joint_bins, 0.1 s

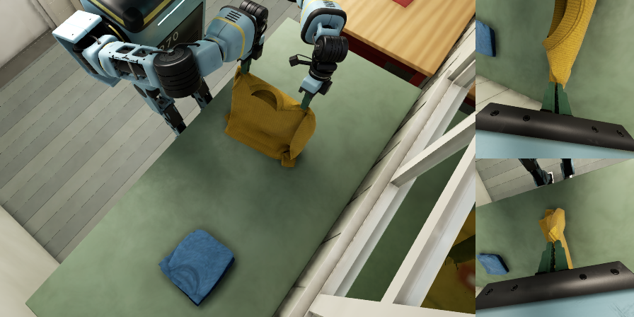R joints 122 -1 -102 98 110 -85 95, 334 49 282, -1 -17 -99, 2 99 -17, 4. L joints 100 17 -82 64 -81 83 -134, 574 48 282, 0 -33 -94, 2 94 -33, 3. Torso joints 502. Base. Camera 742 -501 1180, -24 28 -93, 80 59 -3

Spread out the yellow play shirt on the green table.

125 123 125 123 128 131 127 3 124 132 127 130 127 126 126 4 129 128 128 128
